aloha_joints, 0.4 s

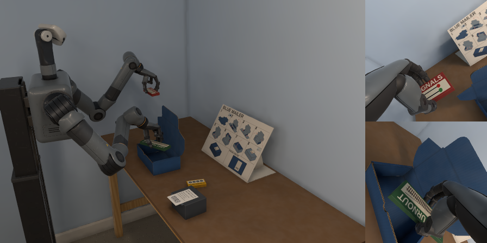R joints 32 19 -60 107 3 -78 33, 514 59 946, 18 -21 -96, 81 59 3, 50, tips 16 14 123, 27 81 124, 6 80 125, -14 43 57. L joints 30 22 7 116 13 -109 19, 575 332 1155, 3 -3 -100, -97 -22 -3, 45, tips 17 -15 124, 26 -77 125, 6 -77 125, -14 -43 56. Torso joints 742. Base. Camera 113 -1600 1759, 29 88 -38, 95 -33 -2
[0.518, 0.381, 0.130, 2.030, 0.232, -1.899, 0.338, 0.47, 0.017, -0.015, 0.124, 0.026, -0.077, 0.125, 0.006, -0.077, 0.125, -0.014, -0.043, 0.056, 0.553, 0.333, -1.049, 1.861, 0.054, -1.369, 0.567, 0.52, 0.016, 0.014, 0.123, 0.027, 0.081, 0.124, 0.006, 0.080, 0.125, -0.014, 0.043, 0.057, 0.742, 0.000, 0.000, 0.000]

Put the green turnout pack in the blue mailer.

[0.520, 0.380, 0.123, 2.026, 0.229, -1.897, 0.341, 0.31, 0.018, -0.026, 0.122, 0.026, -0.072, 0.124, 0.006, -0.072, 0.124, -0.013, -0.042, 0.057, 0.552, 0.337, -1.046, 1.865, 0.056, -1.368, 0.566, 0.37, 0.016, 0.024, 0.122, 0.027, 0.079, 0.124, 0.006, 0.071, 0.124, -0.013, 0.043, 0.057, 0.742, -0.006, 0.000, 0.130]
